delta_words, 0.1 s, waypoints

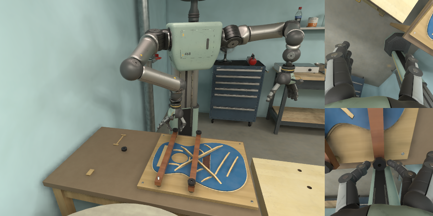R 64 593 1012, 0 100 -1, -97 0 24, 39, tips 0 -29 145, 23 103 129, 0 27 147, -23 103 129. L 645 395 982, 0 100 1, -98 1 -17, 126, tips 0 76 145, 23 -74 147, 0 -74 147, -23 -74 147. Base. Camera 670, -1 41 91, 100 3 0

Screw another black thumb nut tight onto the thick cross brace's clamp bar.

R left 1 ccw 27 open 1t500500500i500500501m500500500r500500500 L left 1 up 1 tipaway 0 B500501501
